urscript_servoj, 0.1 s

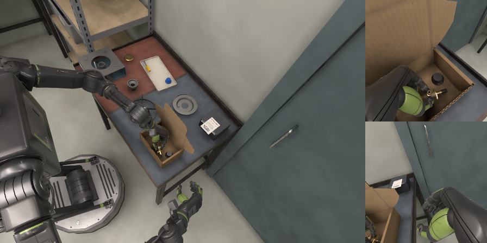R joints 2 79 -12 98 -63 29 -163, 492 -371 140, 19 75 -63, 97 -25 0, 34, tips 15 23 124, 21 71 125, 4 71 125, -12 72 122, -28 74 109. L joints 57 5 -71 83 40 -71 77, 484 -140 38, -25 -40 -88, -97 7 24, 2, tips 16 -34 124, 16 -56 125, 7 -45 63, -10 -43 56, -22 -42 51. Torso joints 406. Base. Camera 298 -475 997, 32 38 -87, 88 -46 13
servoj([0.0332, 1.3856, -0.2159, 1.7117, -1.0973, 0.5089, -2.8457]) # right
rq_move(165) # right
set_thumb([0.015, 0.023, 0.124]) # right
set_index([0.021, 0.071, 0.125]) # right
set_middle([0.004, 0.071, 0.125]) # right
set_ring([-0.012, 0.072, 0.122]) # right
set_little([-0.028, 0.074, 0.109]) # right
servoj([0.9929, 0.0827, -1.2368, 1.4410, 0.7045, -1.2352, 1.3518]) # left
rq_move(251) # left
set_thumb([0.016, -0.034, 0.124]) # left
set_index([0.016, -0.056, 0.125]) # left
set_middle([0.007, -0.045, 0.063]) # left
set_ring([-0.010, -0.043, 0.056]) # left
set_little([-0.022, -0.042, 0.051]) # left
set_torso([0.406])
set_base([0.000, 0.000, 0.0000])

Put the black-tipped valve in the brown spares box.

servoj([0.0329, 1.3865, -0.2153, 1.7121, -1.0964, 0.5093, -2.8451]) # right
rq_move(166) # right
set_thumb([0.015, 0.023, 0.125]) # right
set_index([0.021, 0.071, 0.126]) # right
set_little([-0.027, 0.074, 0.109]) # right
servoj([0.9847, 0.0818, -1.2500, 1.4263, 0.6967, -1.2138, 1.3541]) # left
rq_move(255) # left
set_thumb([0.018, -0.049, 0.119]) # left
set_index([0.018, -0.042, 0.120]) # left
set_ring([-0.010, -0.043, 0.055]) # left
set_base([0.000, 0.000, 0.0001])
